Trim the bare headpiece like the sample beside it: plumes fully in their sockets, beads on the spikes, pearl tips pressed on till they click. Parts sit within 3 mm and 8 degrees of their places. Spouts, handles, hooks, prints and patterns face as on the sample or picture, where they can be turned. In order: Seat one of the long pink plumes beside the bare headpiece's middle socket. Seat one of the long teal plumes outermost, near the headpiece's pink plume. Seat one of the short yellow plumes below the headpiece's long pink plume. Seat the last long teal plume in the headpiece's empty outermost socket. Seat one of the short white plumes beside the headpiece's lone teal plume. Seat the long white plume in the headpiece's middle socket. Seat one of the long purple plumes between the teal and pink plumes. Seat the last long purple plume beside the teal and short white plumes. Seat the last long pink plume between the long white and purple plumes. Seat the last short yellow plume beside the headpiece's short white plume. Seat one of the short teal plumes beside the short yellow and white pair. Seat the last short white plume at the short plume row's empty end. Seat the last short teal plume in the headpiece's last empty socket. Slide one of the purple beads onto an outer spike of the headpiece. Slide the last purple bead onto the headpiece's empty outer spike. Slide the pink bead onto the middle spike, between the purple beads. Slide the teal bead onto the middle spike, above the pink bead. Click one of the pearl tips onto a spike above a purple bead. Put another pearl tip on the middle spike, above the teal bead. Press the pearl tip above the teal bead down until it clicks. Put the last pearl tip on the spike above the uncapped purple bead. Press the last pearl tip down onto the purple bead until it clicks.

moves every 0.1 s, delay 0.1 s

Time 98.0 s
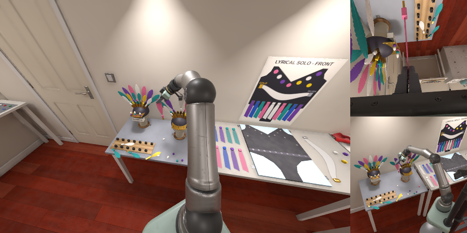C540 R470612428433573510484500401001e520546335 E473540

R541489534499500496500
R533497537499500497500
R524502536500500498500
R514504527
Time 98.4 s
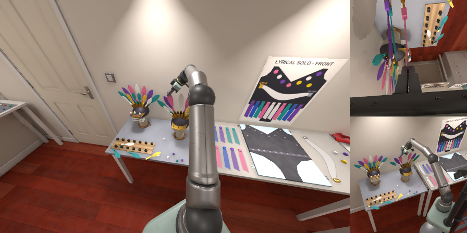C540 R487606442437577509485499401001e524558346 E473540

R507504516
R502501507
hold
hold
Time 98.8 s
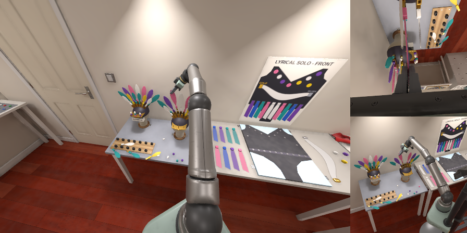C540 R491608450438578510484500401001e526570354 E473540

hold
R500503500
R501506500
R502508500
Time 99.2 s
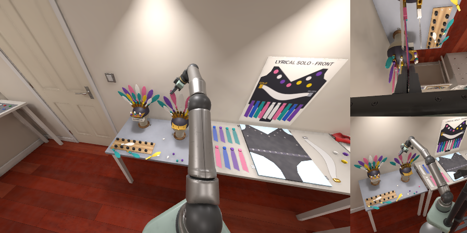C540 R492609450438578510484500401001e526570354 E473540

R503509499
R502508499
R501505500
hold
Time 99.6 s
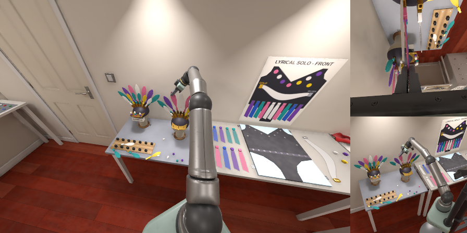C540 R492612450438578510484500401001e526569354 E473540

R500503500
hold
R500502500
hold
R501505500
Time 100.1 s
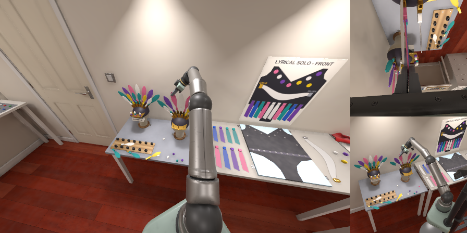C540 R492612450438578510484500401001e526569354 E473540

R502508500
R502511500
R502513500
R502513500
